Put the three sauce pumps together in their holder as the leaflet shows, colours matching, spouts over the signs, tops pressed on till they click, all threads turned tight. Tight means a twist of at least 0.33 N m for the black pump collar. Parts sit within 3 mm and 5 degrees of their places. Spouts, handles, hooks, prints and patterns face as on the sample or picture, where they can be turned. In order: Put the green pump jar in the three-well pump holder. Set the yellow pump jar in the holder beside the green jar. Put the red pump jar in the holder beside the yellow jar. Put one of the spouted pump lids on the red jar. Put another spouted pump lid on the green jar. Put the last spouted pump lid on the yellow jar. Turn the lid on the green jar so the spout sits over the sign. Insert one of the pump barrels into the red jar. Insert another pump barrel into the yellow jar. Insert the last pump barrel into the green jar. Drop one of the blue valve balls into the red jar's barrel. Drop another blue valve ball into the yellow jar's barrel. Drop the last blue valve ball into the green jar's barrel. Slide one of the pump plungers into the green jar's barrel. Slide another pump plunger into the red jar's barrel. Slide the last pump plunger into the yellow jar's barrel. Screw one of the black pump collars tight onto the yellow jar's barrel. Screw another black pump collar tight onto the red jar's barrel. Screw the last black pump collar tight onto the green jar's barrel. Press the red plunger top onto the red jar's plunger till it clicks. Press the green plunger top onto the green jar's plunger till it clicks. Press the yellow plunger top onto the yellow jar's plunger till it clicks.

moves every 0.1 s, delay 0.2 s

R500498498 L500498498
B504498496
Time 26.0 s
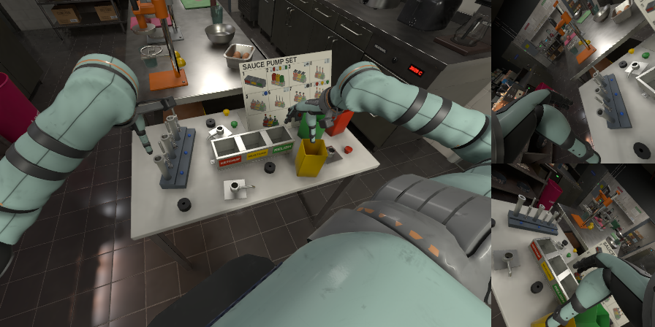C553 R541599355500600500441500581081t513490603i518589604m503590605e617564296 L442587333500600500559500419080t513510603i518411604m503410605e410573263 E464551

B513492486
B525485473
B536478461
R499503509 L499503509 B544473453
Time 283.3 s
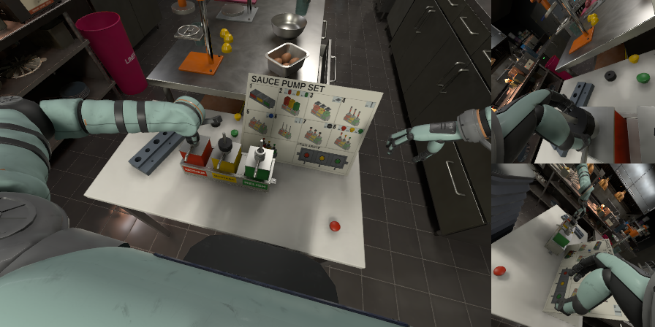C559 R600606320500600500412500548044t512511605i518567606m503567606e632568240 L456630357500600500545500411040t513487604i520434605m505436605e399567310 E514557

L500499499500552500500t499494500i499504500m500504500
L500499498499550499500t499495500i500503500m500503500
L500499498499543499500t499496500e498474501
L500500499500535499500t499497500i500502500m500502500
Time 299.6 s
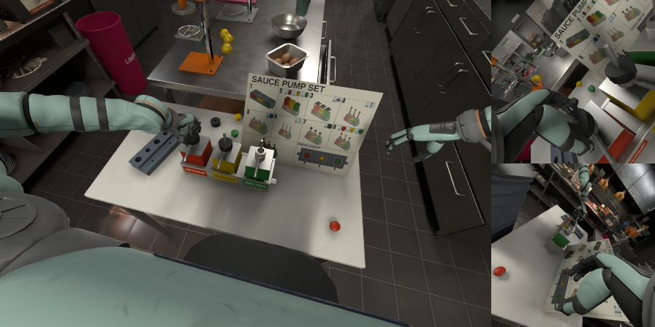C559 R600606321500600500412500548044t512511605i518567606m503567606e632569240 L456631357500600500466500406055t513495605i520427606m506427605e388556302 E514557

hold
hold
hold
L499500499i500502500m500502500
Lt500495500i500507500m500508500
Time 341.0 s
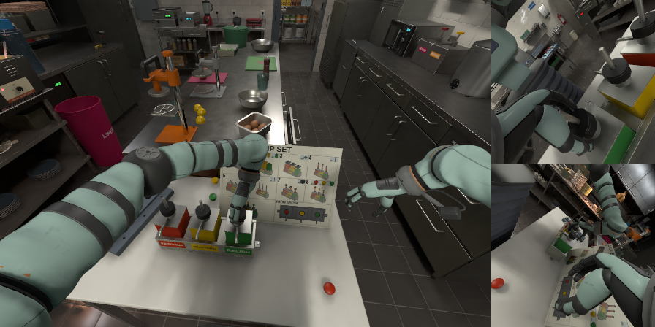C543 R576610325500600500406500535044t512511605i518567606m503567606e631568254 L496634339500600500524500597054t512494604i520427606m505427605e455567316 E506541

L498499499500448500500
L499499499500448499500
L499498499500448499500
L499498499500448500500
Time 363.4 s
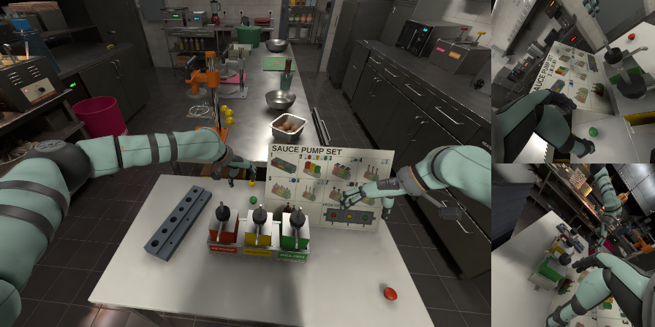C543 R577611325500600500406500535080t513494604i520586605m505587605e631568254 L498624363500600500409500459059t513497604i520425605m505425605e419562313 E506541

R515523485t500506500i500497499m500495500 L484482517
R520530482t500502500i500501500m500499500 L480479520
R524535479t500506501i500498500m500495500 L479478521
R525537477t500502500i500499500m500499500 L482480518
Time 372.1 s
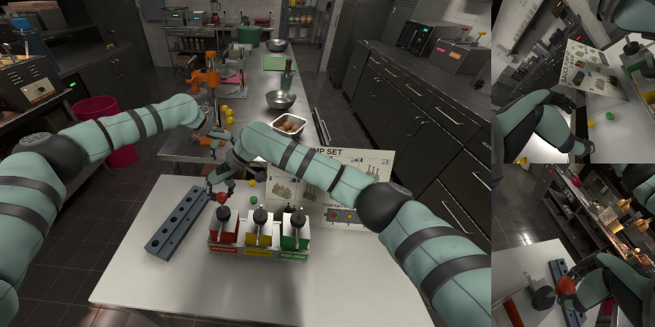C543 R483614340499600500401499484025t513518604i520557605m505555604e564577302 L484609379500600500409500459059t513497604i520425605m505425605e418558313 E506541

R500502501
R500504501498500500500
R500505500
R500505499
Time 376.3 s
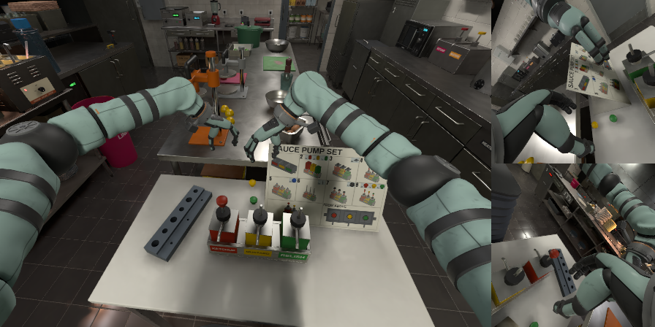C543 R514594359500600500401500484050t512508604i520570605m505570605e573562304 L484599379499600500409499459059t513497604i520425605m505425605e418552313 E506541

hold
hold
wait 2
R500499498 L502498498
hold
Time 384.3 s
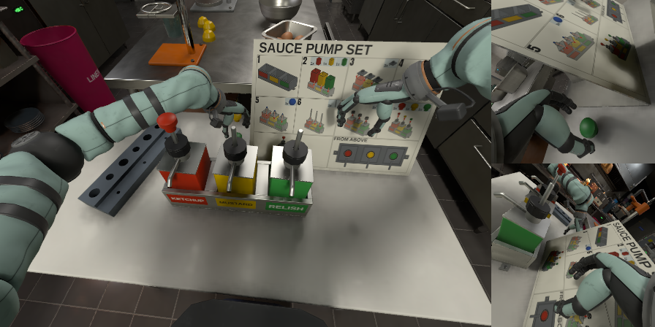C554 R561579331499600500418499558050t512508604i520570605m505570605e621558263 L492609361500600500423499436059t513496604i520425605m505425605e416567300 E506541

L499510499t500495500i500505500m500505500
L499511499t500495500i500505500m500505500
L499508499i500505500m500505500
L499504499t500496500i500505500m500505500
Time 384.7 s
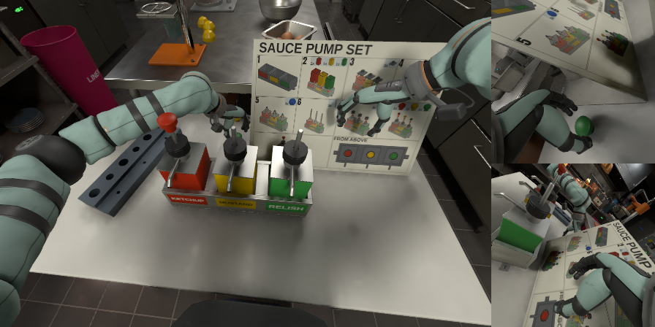C554 R561579331499600500418500558050t512508604i520570605m505570605e621558263 L492613361500600500423499436047t513490604i520431605m505431605e417569300 E506541

Lt500496500i500505500m500505500
Lt500496500i500505500m500505500
Lt500496500i500505500m500505500
Lt500496500i500505500m500505500
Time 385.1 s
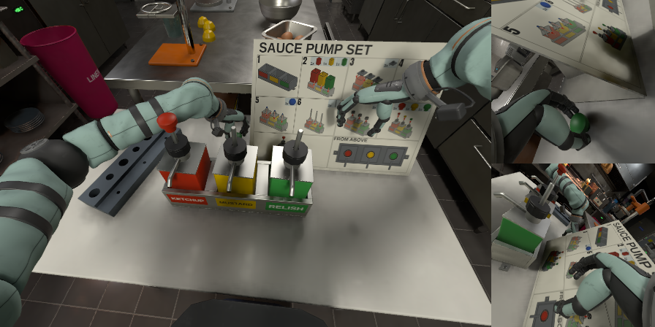C554 R561579331499600500418499558050t512508604i520570605m505570605e621558263 L492616361500600500423499436036t513485604i520437605m505437605e417570300 E506541

Lt500496500i500505500m500505500
Lt499500500i500501500m500501500
Lt500494499i500503499m500502499
Lt501487497i499505498m500505497
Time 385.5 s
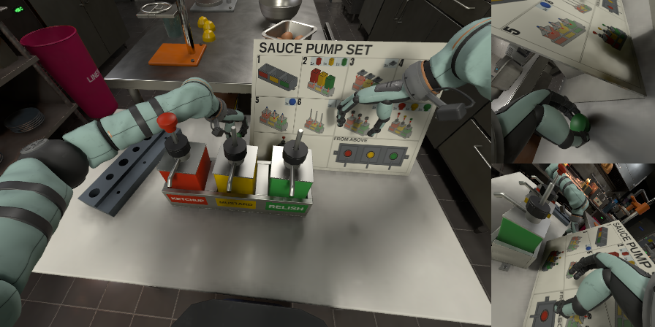C554 R561580331499600500418500558050t512508604i520570605m505570605e621558263 L492615361500600500423499436028t513483605i520442606m505442606e417570300 E506541

Lt502482496i499508498m500507497
L500498499
L500493499i499508498m500507498
L500487498i499509498
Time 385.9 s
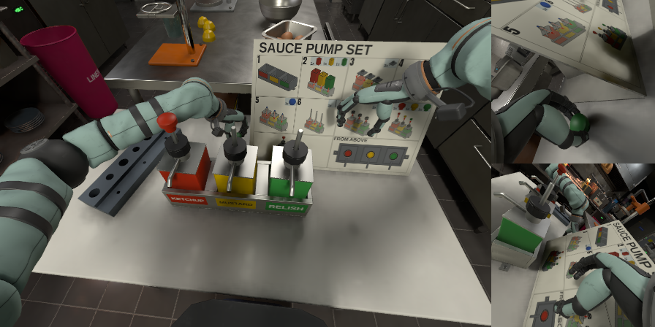C554 R561580331499600500418500558050t512508604i520570605m505570605e621558263 L492616361500600500423499436026t513482604i520442605m505443605e417570300 E506541

L499477498
L499467499m499508498
L500457499
L500450499
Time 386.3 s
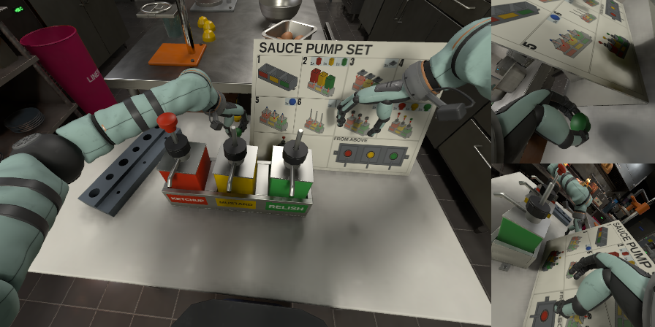C554 R561580331499600500418500558050t512508604i520570605m505570605e621558263 L492608360500600500423500436026t513481604i520442605m506443605e416568300 E506541

L500448499
L500450498
L500456497500501500500
L502463495500503500500
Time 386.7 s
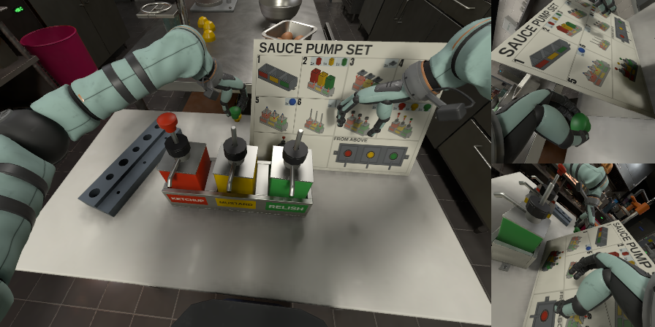C554 R561580331499600500418500558050t512508604i520570605m505570605e621558263 L492587360500600500423500436026t513481604i520442605m505444605e416557302 E506541

L506469489500506500500
L512472480500511500500
L518474470500518500500
L523476462500524500500
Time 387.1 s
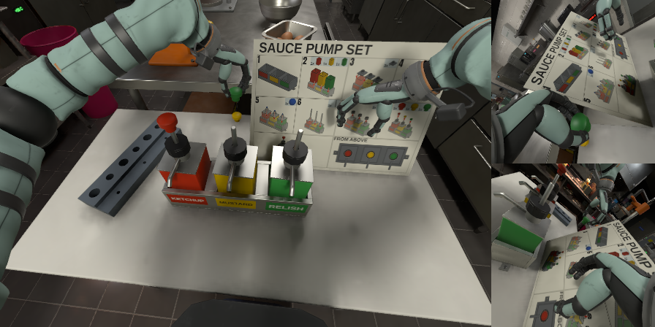C554 R561580331499600500418500558050t512508604i520570605m505570605e621558263 L494572357500600500419500442026t513481604i520442605m505444605e417548303 E506541

L525477459500527500500
L526478458499527500500
L526478457499527500500
L526477457499527499500
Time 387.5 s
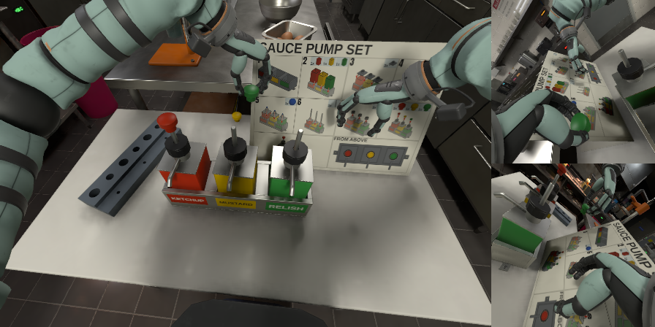C554 R561580331499600500418500558050t512508604i520570605m505570605e621558263 L505562341499600501403499475026t513481604i520442605m505444605e421544304 E506541

L525478459499527499500
L523480461499525500500
L520484465500520500500
L517489471500515500500
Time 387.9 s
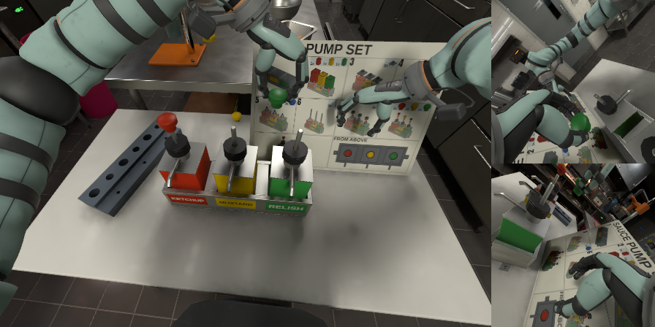C554 R561580331499600500418500558050t512508604i520570605m505570605e621558263 L516553323500600500401500515026t513481604i520442605m505444605e430540306 E506541

R499498499 L512497479499509500500
L508505485499504500500
L504509491500502499500
L500510496
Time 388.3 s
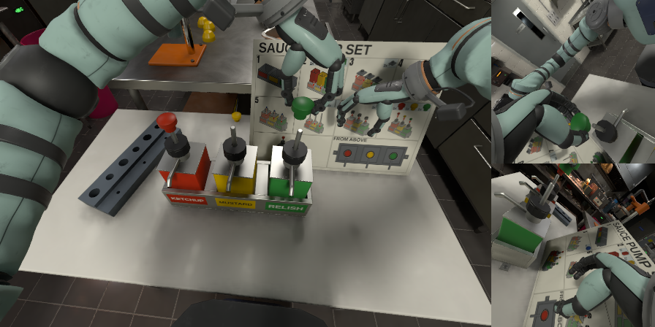C554 R561580331499600500418499558050t512508604i520570605m505570605e621558263 L523550312499600500406499534026t513481604i520442605m505444605e438537307 E506541

L499507498
L499504499
hold
hold
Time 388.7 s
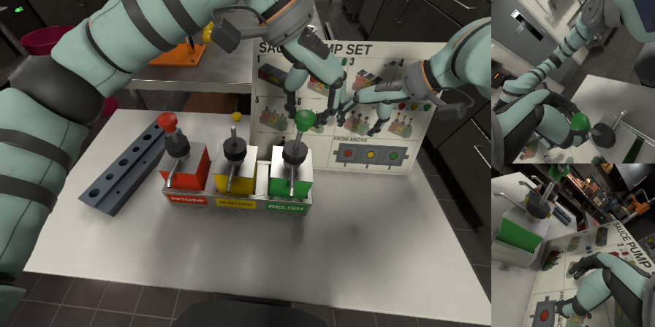C554 R561579331499600500418499558050t512508604i520570605m505570605e621558263 L524554310500600500406500535026t513481604i520442605m505444605e439540307 E506541

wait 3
L498498499
hold
hold
L498501500
L498504501
L498506501
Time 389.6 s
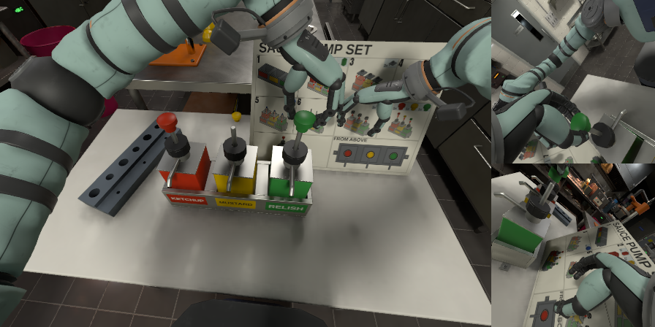C554 R561579331499600500418499558050t512508604i520570605m505570605e621558263 L524554310500600500406500535026t513481604i520442605m505444605e438541307 E506541

L499506500
L499505499
L499503499
hold
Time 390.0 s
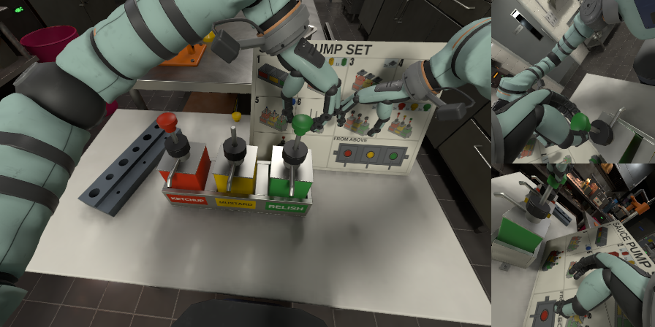C554 R561580331499600500418499558050t512508604i520570605m505570605e621558263 L524557311500600500406500535026t513481604i520442605m505444605e438543307 E506541

hold
hold
L499501498t503475492i498513496m500510496
L499504498t504469488i497517494m500513494
L498505498
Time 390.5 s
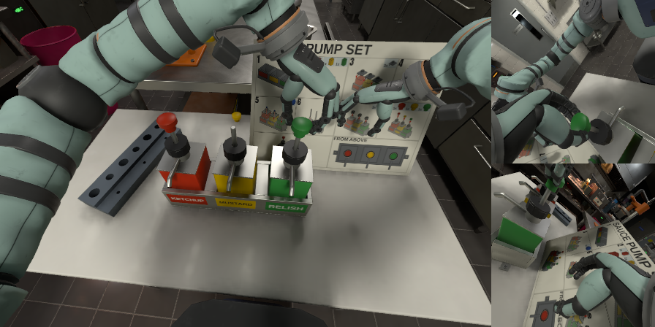C554 R561579331499600500418499558050t512508604i520570605m505570605e621558263 L524558311500600500406500535026t513481604i520442605m505444605e438543307 E506541

L498508499t504468487i498518494m500514494
L499510500m500514495
L499511500
L499512500
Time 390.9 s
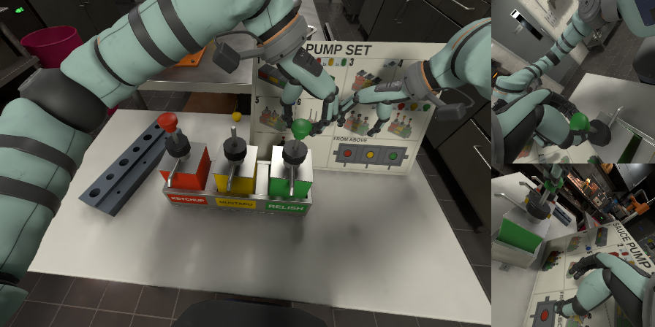C554 R561580332499600500418499558050t512508604i520570605m505570605e621558263 L524560311500600500406500535024t513481604i519443605m505444604e438545308 E506541

L499513500
Lt503468488i498516495m499514494
hold
hold
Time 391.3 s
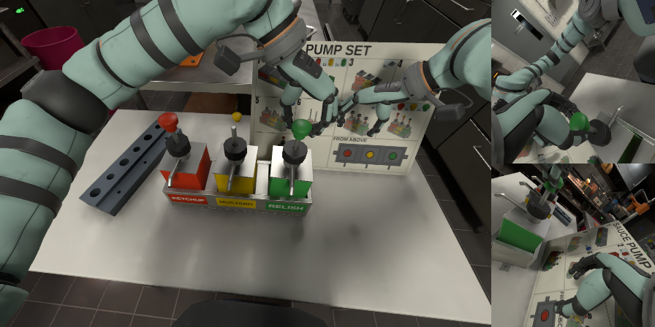C554 R561580332499600500418499558050t512508604i520570605m505570605e621558264 L524560311501600501406500535024t513481604i520443605m506445604e438545308 E506541

L498505500t503475493i498512497m499511497
L498499500t501491498i499504499m500504499
L499498500t500501500i500499500m501500500
L498498499t500501500i500499500m500499500
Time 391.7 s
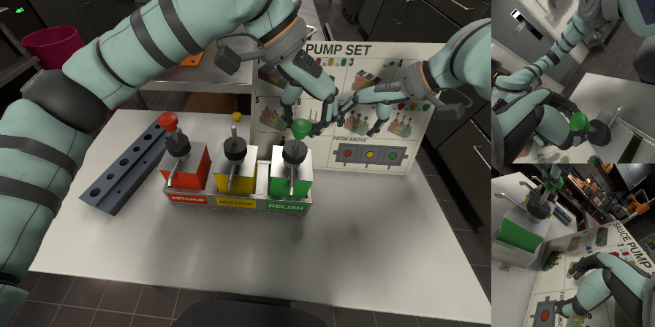C554 R561580332499600500418499558050t512508604i520570605m505570605e621558264 L524560311500600500406500535024t512481604i521444605m506444604e438545308 E506541

L498494498t500501500i500498500m500498500
L498488498t500501500i500498500m500498500
L498478501500498500500t500504500i500494500m500494500
L497471505499496500500t500509500i499489500m500489500
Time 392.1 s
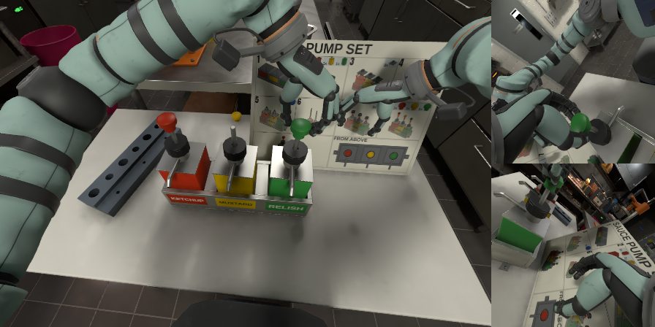C554 R561579331499600500418499558050t512508604i520570605m505570605e621558263 L524558311500600500406500535029t512484604i521442605m506443605e438543307 E506541

L493469513499492500500t500512500i499486500m500485500
L489471522498487501500
L484475532497479501500m499493500
L480480540497472500500t501502500
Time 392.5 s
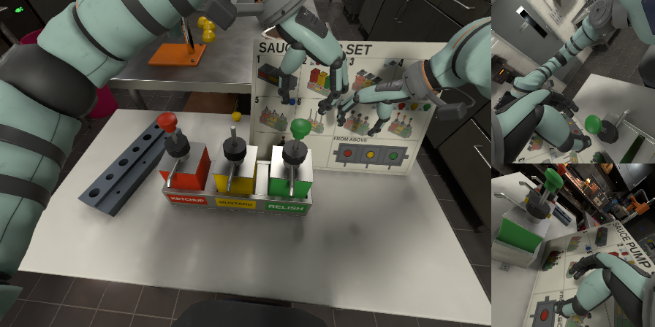C554 R561579331499600500418499558050t512508604i520570605m505570605e621558263 L522548314500600499404500529047t512491604i520431605m506432605e438535307 E506541

L478485545496469500500
L478489547496468499500
L478494547497468499500
L477497547497468499500
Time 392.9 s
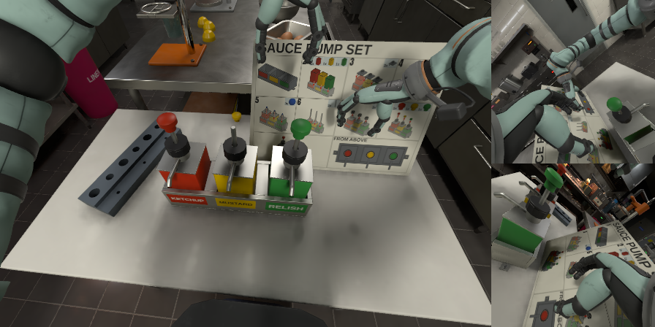C554 R561579331499600500418499558050t512508604i520570605m505570605e621558263 L515539331500600493400499490058t513496604i520426605m505426605e434528305 E506541

L477499547497468498500
L477502548497467497500
L477506547498467497500
L478511545498468497500
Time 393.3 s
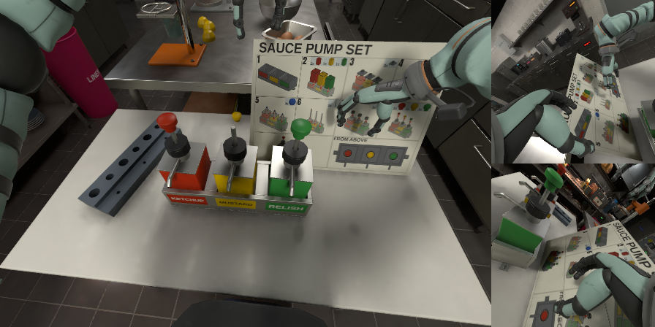C554 R561579331499600500418499558050t512508604i520570605m505570605e621558263 L505537352507599488417499445058t513497604i520426605m505425605e431525303 E506541

L479518543499468497500
L481524540499469497500
L484530532500472497500
L488535524501477497500
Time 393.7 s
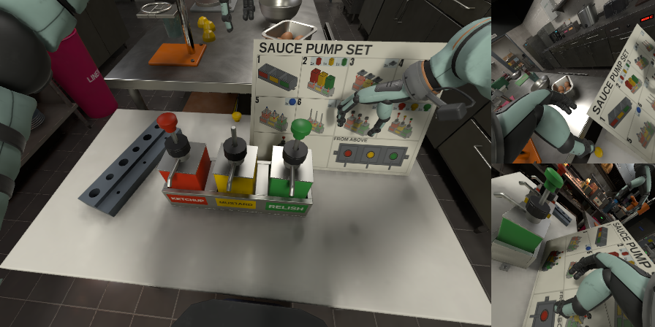C554 R561579331499600500418499558050t512508604i520570605m505570605e621558263 L496542373518598489453499412058t513496604i520426605m505425605e433526304 E506541

L491542515501484498500
L495547508501490499500
L497550503500495499500e495522503
L498551500
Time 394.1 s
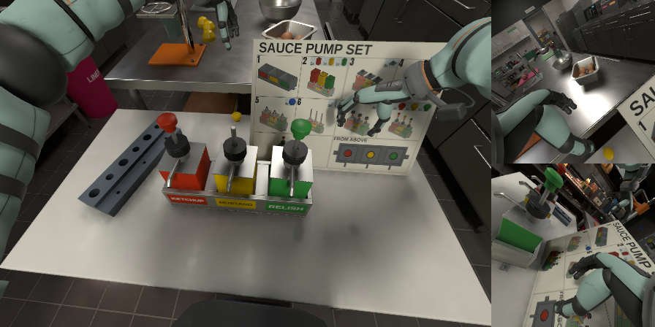C554 R561579331499600500418499558050t512508604i520570605m505570605e621558263 L491558385525597496486500401058t513496604i520426605m505425605e432532305 E506541

L499551498
L500550498
L499548498
L499544498
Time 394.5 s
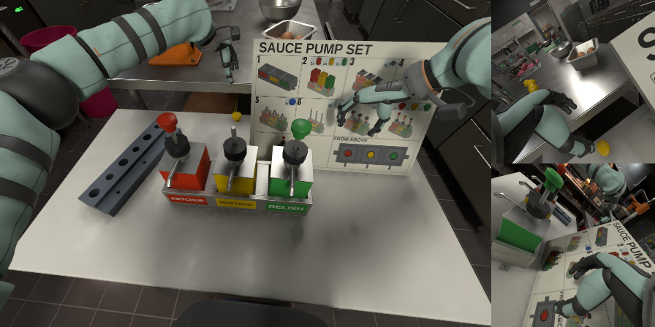C554 R561579331499600500418499558050t512508604i520570605m505570605e621558263 L491581386526597497490500400058t513496604i520426605m505425605e429542306 E506541

L499536498
L499528499
L499522500
L500516502m500497500
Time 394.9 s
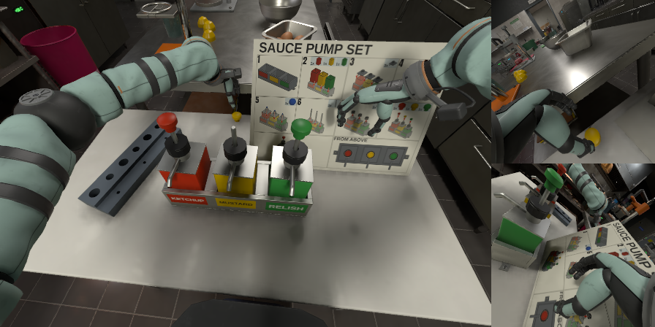C554 R561579331499600500418499558050t512508604i520570605m505570605e621558263 L491600386526597498490500400057t513496604i520426605m505428605e429552307 E506541

L499509501m500495500
L499504501
Lm500493500
Lm500493500
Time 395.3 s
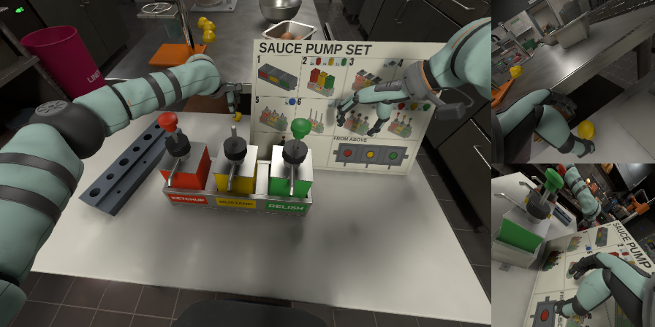C554 R561579332499600500418499558050t512508604i520570605m505570605e621558264 L491608386526597498491501400056t513497604i520426605m505429605e430557307 E506541

Lm500493500
Lm500493499
Lt500496500i500504500m500501499
Lt500493500i500506500m500505499
L499501502i500506500m500505499
L500505501t500494500i500506500m500505500
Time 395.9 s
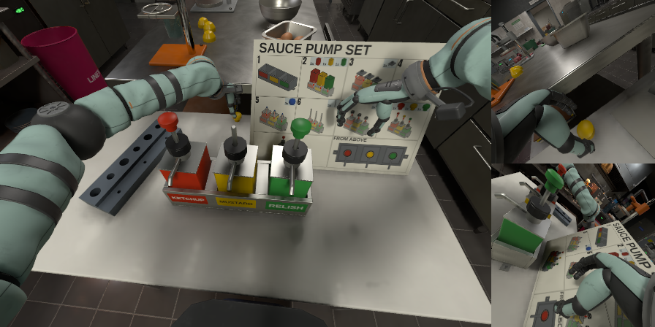C554 R561579332499600500418499558050t512508604i520570605m505570605e621558264 L491608387526597499491501400056t513496604i520426605m506428606e430557307 E506541

L500508500t500495500i500505500m500505500
L499510499t500496500i500505500m500504500
L499511498t500496500i500505500m500505500
L499507498t500496500i500504500m500505500e506503500
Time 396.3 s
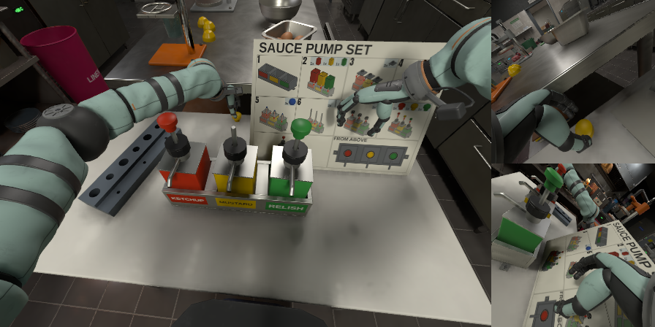C554 R561579331499600500418500558050t512508604i520570605m505570605e621558263 L491611387526597498490500400041t513489604i520434605m506436605e431558306 E506541

L499503498t500496500i500505500m500505500
Lt500496500i500504500m500505500
Lt500496500i500504500m500505500
Lt499501500i500504500m500499500
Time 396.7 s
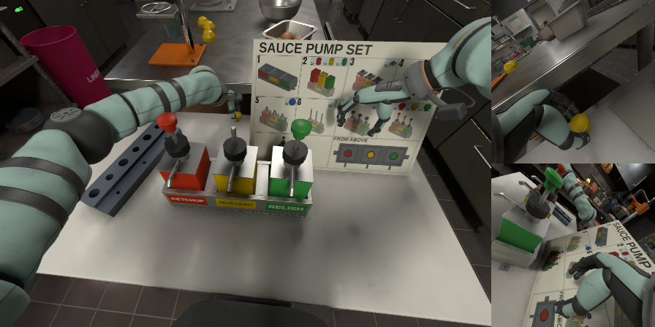C554 R561579331499600500418499558050t512508604i520570605m505570605e621558263 L491616387526597497490500400031t513484604i520439605m506442605e432560306 E506541

Lt499500500i499500500m500501500
Lt500493499i499502500m500504499
Lt501485498i499504499m499507498
Lt502482496i499507498m499508497
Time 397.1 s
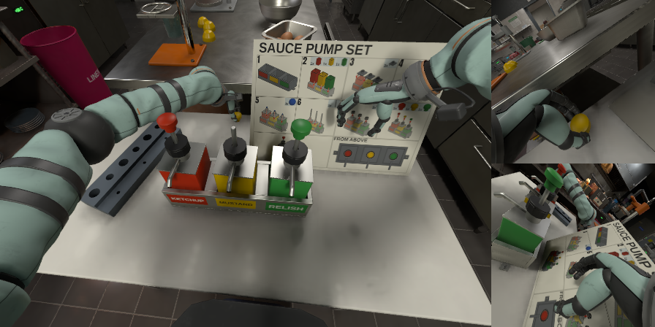C554 R561579331499600500418499558050t512508604i520570605m505570605e621558263 L491616387526597497490500400029t513485605i520443605m506443605e432560306 E506541

Lt501483496
Lt501483496i499509498m500510497
L499498498
L499494498
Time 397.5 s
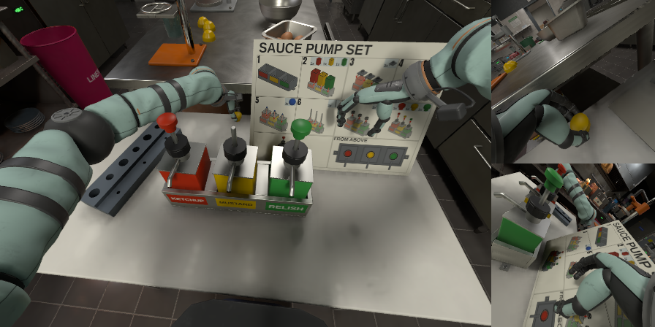C554 R561579331499600500418499558050t512508604i520570605m505570605e621558263 L491616387525597497490500400026t513482604i519442605m505444605e432560306 E506541

L500488498
L500477498
L499468498
L499458498
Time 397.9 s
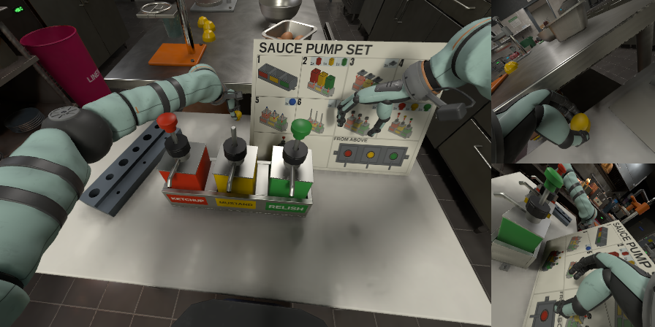C554 R561579331499600500418500558050t512508604i520570605m505570605e621558263 L491613387525597497490500400026t513482605i519443605m505445606e432559306 E506541

L499452498
L499453498
L500458498
L500464493500503500500e499482499
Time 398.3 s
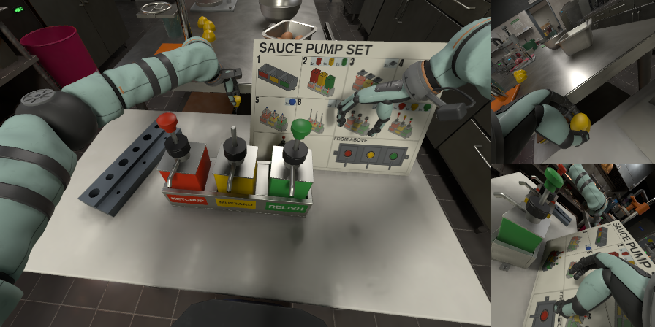C554 R561579331499600500418499558050t512508604i520570605m505570605e621558263 L491597386526597497490500400026t513482605i519443605m505445606e429551306 E506541

L500469486500507500500
L500472476500513500500
L501474466500520500500
L502476458500527500500
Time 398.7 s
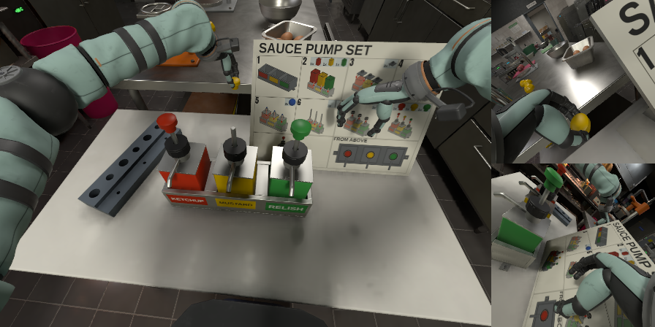C554 R561580331499600500418499558050t512508604i520570605m505570605e621558263 L491581384525597496485500401026t513482605i519443605m505445606e427542306 E506541

L502477454499532500500
L503477452499533499500
L503477452499534499500
L503476452499534500500
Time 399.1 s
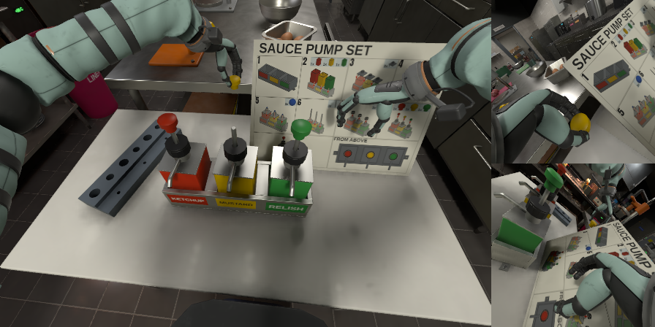C554 R561580331499600500418499558050t512508604i520570605m505570605e621558263 L492571367521597488449500414026t513482605i519443605m505445606e416540302 E506541

L504477453499534500500
L504477452499534500500
L504477452499533500500
L503478454499531500500
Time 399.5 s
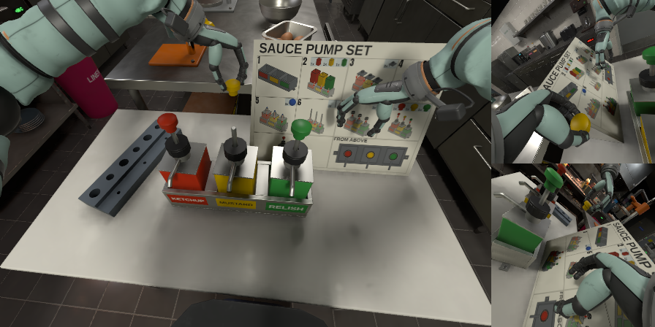C554 R561580331499600500418500558050t512508604i520570605m505570605e621558263 L493561346513597479414500449026t513482605i519443605m505445606e412539301 E506541

L503480457498529500500
L503484463498522500500
L502490469499514500500
L501498476499508500500
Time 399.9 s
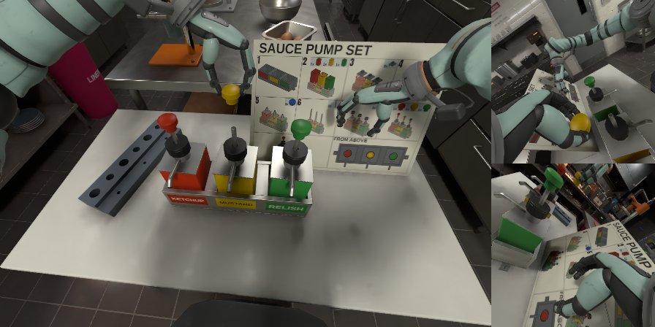C554 R561580331499600500418500558050t512508604i520570605m505570605e621558263 L494552326501597475400500494026t513482605i519443605m505445606e413537301 E506541

L501505483499505500500e497503499
L500509491
L500510496
L500507498
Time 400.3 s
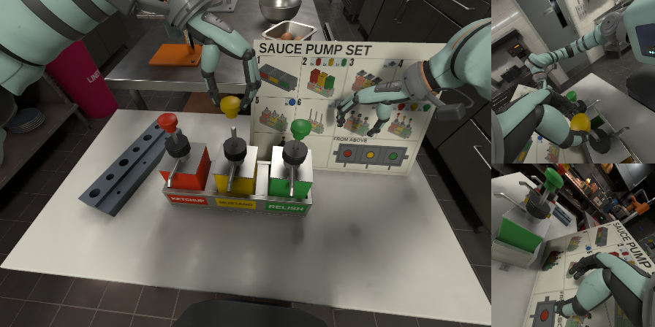C554 R561580331499600500418499558050t512508604i520570605m505570605e621558263 L495551315497597475400500509026t513482605i519443605m505445606e413536301 E506541

L499503498
hold
L500499499
L500499499
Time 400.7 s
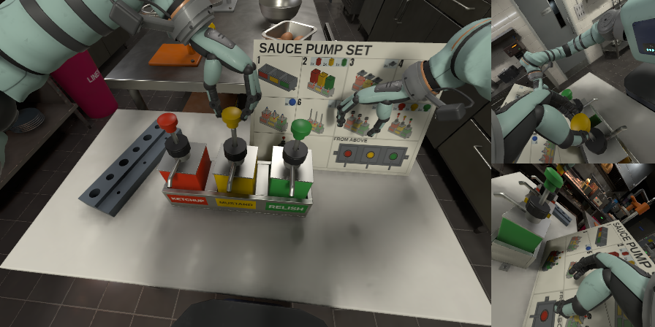C554 R561580331499600500418500558050t512508604i520570605m505570605e621558263 L495554314497597474400500510026t513482605i519443605m505445606e412538300 E506541

Lt500483496i500508498m499510496
hold
hold
L499501499502500499500
